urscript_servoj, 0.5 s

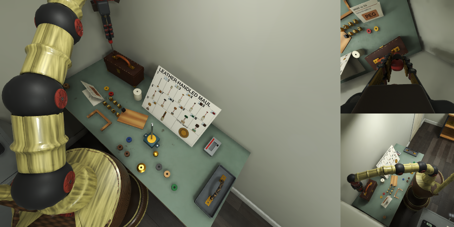R joints -13 50 19 28 1 83 -118, 827 185 300, 0 1 -100, 76 65 0, 31. Torso joints 237. Base. Camera 54 -276 886, 50 0 -87, 20 -97 12
servoj([-0.2238, 0.8680, 0.3397, 0.4849, 0.0093, 1.4431, -2.0538])
rq_move(196)
set_torso([0.237])
set_base([0.000, 0.000, 0.0000])

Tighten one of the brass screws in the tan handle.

servoj([-0.2222, 0.9044, 0.2988, 0.4868, 0.0084, 1.4519, -0.9196])
rq_move(214)
